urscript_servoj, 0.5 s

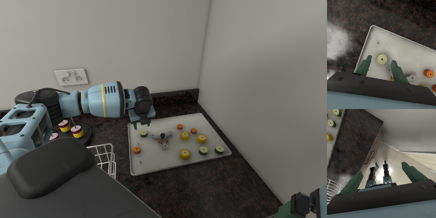R joints 170 18 -134 136 136 -46 74, 264 -112 271, 16 0 -99, 0 -100 0, 110. L joints 83 65 -87 99 62 -83 -87, 474 459 79, 20 29 -94, 83 -55 0, 55. Torso joints 522. Base. Head 35 34. Camera 77 50 554, 68 47 -56, 57 -82 0
servoj([2.9596, 0.3088, -2.3399, 2.3746, 2.3653, -0.8086, 1.2924]) # right
rq_move(0) # right
servoj([1.4547, 1.1409, -1.5151, 1.7237, 1.0903, -1.4445, -1.5231]) # left
rq_move(127) # left
set_torso([0.522])
set_base([0.000, 0.000, 0.0000])
set_head([0.6092, 0.5947])

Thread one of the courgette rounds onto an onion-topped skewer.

servoj([1.4285, 1.1271, -1.5210, 1.7069, 1.0724, -1.4123, -1.5118]) # left
set_base([0.000, 0.000, -0.0003])
set_head([0.6079, 0.5948])
